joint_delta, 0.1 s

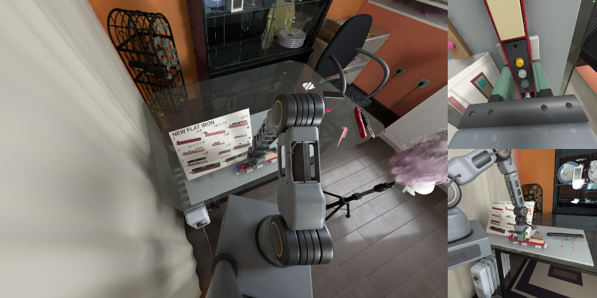R joints -14 50 114 1 16 -111, 434 96 50, -1 0 -100, -82 -57 1, 35. Torso joints 565. Base. Head 12 58. Camera 7 181 828, 52 11 -85, 21 -98 0

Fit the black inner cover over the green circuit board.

R549470494550544396525 B500500501
